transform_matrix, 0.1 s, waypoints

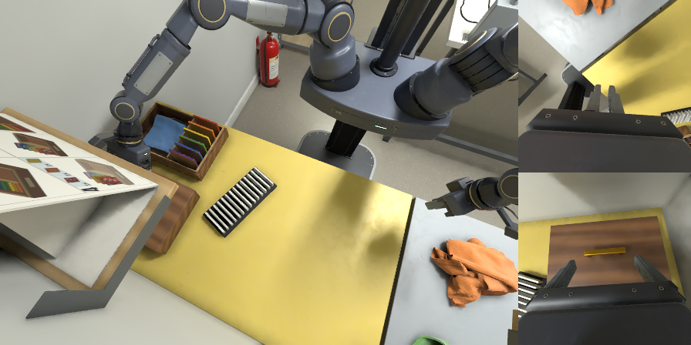R 659 -567 149, 62 0 -79, 0 -100 0, 109. L 370 249 152, -9 -19 -98, 75 -66 7, 14. Base. Camera 740 -70 801, -36 -21 -91, -43 90 -4
right matrix: 0.788 -0.001 0.616 0.659 0.000 -1.000 -0.002 -0.567 0.616 0.002 -0.788 0.149; gripper: 0.109
left matrix: 0.657 0.749 -0.085 0.370 0.726 -0.660 -0.194 0.249 -0.201 0.065 -0.977 0.152; gripper: 0.014
base: 0.000 0.000 0.000

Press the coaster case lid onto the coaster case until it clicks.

right matrix: 0.788 0.001 0.615 0.675 0.004 -1.000 -0.003 -0.567 0.615 0.005 -0.788 0.129
left matrix: 0.657 0.749 -0.085 0.370 0.726 -0.659 -0.195 0.249 -0.203 0.067 -0.977 0.152
base: 0.000 0.001 -0.001
